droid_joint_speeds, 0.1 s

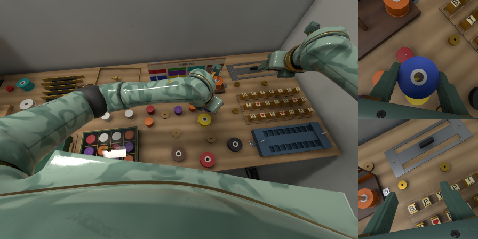R joints 58 52 -56 109 70 -90 -104, 563 -273 176, 57 1 -82, 1 -100 0, 65. L joints 56 12 -76 106 61 -98 -103, 431 -68 105, 40 -31 -86, -61 -79 1, 54. Torso joints 354. Base. Camera 122 9 568, 43 6 -90, 14 -99 0

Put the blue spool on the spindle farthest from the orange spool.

[0.00, 0.00, 0.00, 0.00, 0.00, -0.01, 0.01, 0.41, 0.04, 0.49, 0.15, 0.45, 0.17, -0.44, 0.60, 0.57, 0.000, 0.000, 0.000, 0.00]
